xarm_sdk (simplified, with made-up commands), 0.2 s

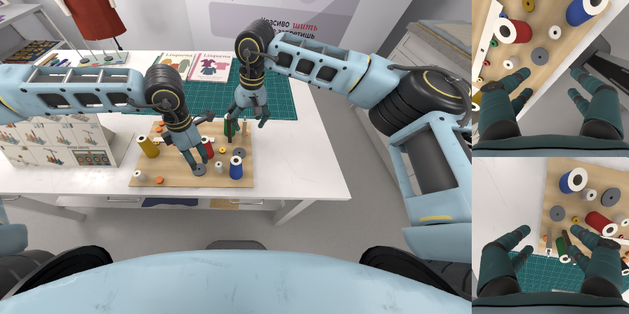R 494 -38 194, 0 0 -100, -17 99 0, 58, tips 19 -37 131, 19 37 131, -19 38 130, -19 -37 130. L 385 130 163, 0 0 -100, -81 -59 0, 58, tips 19 37 131, 19 -37 131, -19 -38 131, -19 38 131. Base. Head 0 57. Camera 124 0 562, 54 0 -84, 0 -100 0
right.set_servo_cartesian([493.8, -38.4, 194.1, -179.9, 0.2, -170.4])
right.set_gripper_position(441)
right.move_thumb(18.6, -37.1, 130.8)
right.move_index(18.6, 37.1, 130.8)
right.move_middle(-18.6, 37.7, 130.4)
right.move_ring(-18.6, -36.8, 130.4)
left.set_servo_cartesian([385.1, 130.4, 163.3, 180.0, -0.3, -53.7])
left.set_gripper_position(442)
left.move_thumb(18.5, 37.1, 131.1)
left.move_index(18.6, -37.2, 131.1)
left.move_middle(-18.6, -37.5, 130.7)
left.move_ring(-18.6, 37.7, 131.1)
base.move(0.0, 0.0, 0.0)
head.move(0.1, 57.3)

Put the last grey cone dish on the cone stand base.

right.set_servo_cartesian([496.4, -33.8, 176.1, -179.9, 0.2, -170.4])
right.set_gripper_position(443)
right.move_index(18.6, 37.4, 130.8)
right.move_middle(-18.6, 38.0, 130.4)
right.move_ring(-18.6, -37.2, 130.5)
left.set_servo_cartesian([389.6, 138.3, 142.3, 179.9, -0.3, -53.9])
left.set_gripper_position(444)
left.move_thumb(18.5, 37.3, 131.2)
left.move_middle(-18.6, -37.9, 130.7)
left.move_ring(-18.6, 38.0, 131.1)
